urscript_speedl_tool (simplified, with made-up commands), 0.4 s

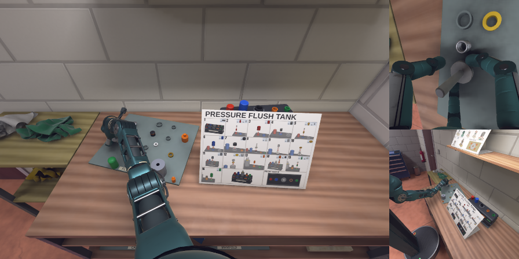R -388 613 572, -38 86 34, 64 50 -57, 38, tips 0 -24 151, 25 15 152, -25 14 152. Base. Camera 651, 0 70 71, 100 0 0

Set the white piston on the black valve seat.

speedl(in_tool([0.073, 0.006, -0.123, 0.00, 0.05, 0.08]), a=5)
rq_move(214)
set_thumb([0.000, 0.000, 0.000])
set_index([0.000, 0.000, 0.000])
set_middle([0.000, 0.000, 0.000])
set_base([0.000, 0.000, 0.000])
